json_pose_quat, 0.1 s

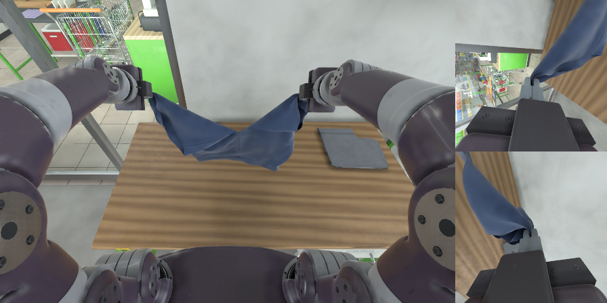R 489 -217 703, 76 0 -65, 65 -1 76, 4. L 489 222 710, 76 0 -65, -65 0 -76, 5. Base. Head 0 52. Camera 18 0 1048, 62 0 -79, 0 -100 0
{"right": {"position": [0.489, -0.217, 0.703], "rotation": [0.294, 0.646, 0.640, 0.294], "gripper": 0.004}, "left": {"position": [0.489, 0.222, 0.710], "rotation": [0.295, -0.641, 0.643, -0.298], "gripper": 0.005}, "base": [0.000, 0.000, 0.000], "head": [-0.001, 0.902]}

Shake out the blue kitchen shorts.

{"right": {"position": [0.497, -0.217, 0.735], "rotation": [0.306, 0.641, 0.635, 0.305], "gripper": 0.000}, "left": {"position": [0.497, 0.222, 0.743], "rotation": [0.309, -0.634, 0.636, -0.312], "gripper": 0.004}}
